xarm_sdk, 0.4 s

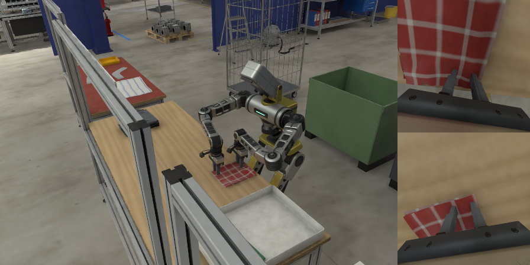R 457 3 818, 1 0 -100, -16 -99 0, 31. L 300 30 816, 1 -1 -100, -17 -99 0, 31. Base. Camera 1315 1222 1977, -45 -73 -51, -83 55 -6
right.set_servo_cartesian([457.0, 3.1, 818.1, 179.9, -0.3, -9.4])
right.set_gripper_position(243)
left.set_servo_cartesian([300.2, 29.8, 816.2, 179.7, -0.4, -9.9])
left.set_gripper_position(243)
base.move(0.0, 0.0, 0.0)

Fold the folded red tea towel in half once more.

right.set_servo_cartesian([456.7, 2.6, 831.1, 179.8, -0.2, -9.5])
right.set_gripper_position(244)
left.set_servo_cartesian([299.9, 30.0, 830.4, 179.7, -0.4, -9.9])
left.set_gripper_position(250)
